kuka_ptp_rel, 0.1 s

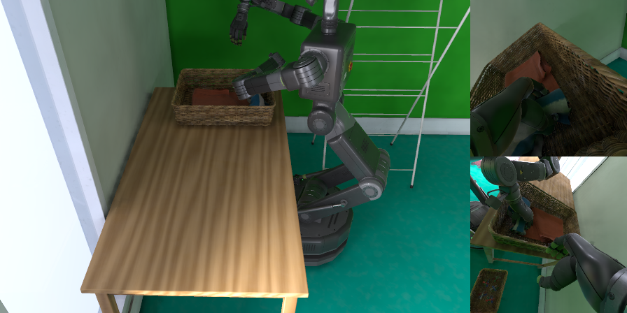R joints 83 49 -61 72 107 -96 -65, 515 -294 242, 0 -8 -100, -3 100 -8, 55, tips 15 12 125, 21 82 126, 4 82 126, -13 82 122, -27 84 109. L joints 65 -8 -94 93 24 -108 119, 388 -133 45, 9 -7 -99, -93 -38 -5, 30, tips 15 -24 125, 21 -69 126, 3 -70 126, -12 -69 121, -28 -70 109. Torso joints 271. Base. Camera -276 1598 1080, 32 -72 -62, -92 -40 0

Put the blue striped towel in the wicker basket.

R: GRIP(55.4)
L: PTP_REL {A1 0.03, A2 -0.13, A3 0.67, A4 -0.24, A5 0.60, A6 -0.07, A7 -0.27}
L: GRIP(27.2)
L: SET_middle({middle_x 1.0, middle_y 1.1, middle_z 0.0})
